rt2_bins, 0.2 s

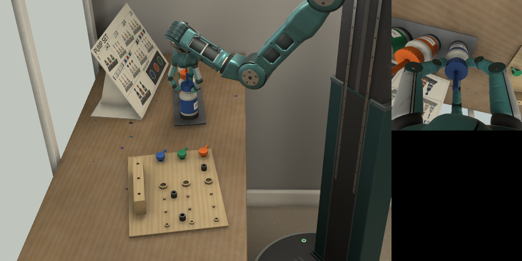R 289 -427 129, -1 -5 -100, 71 70 -4, 43, tips 0 -31 151, 26 15 151, -25 15 151. Base. Camera 1084 1072 1094, -40 -73 -56, -86 51 -5

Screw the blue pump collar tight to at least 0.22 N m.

0 127 127 128 129 128 215 185 128 128 128 128 128 128 128 128 128 128 128 128
